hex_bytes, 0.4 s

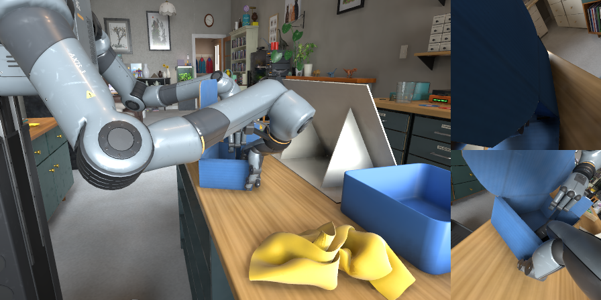R 54 274 660, -20 98 -6, -29 0 96, 7, tips 19 38 122, 25 66 126, 6 57 123, -13 48 119. L 20 255 874, 1 100 -9, -20 9 98, 0, tips 14 -44 105, 25 -57 109, 6 -45 63, -14 -43 56. Base. Camera 1096, 0 27 96, 100 1 0

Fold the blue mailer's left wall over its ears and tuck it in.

8588307A275A8CB491FFF7F77DD807804810809800810801803820813800800800800800800FFF7EA81E8377FF80A7E2800800800800800800800800800
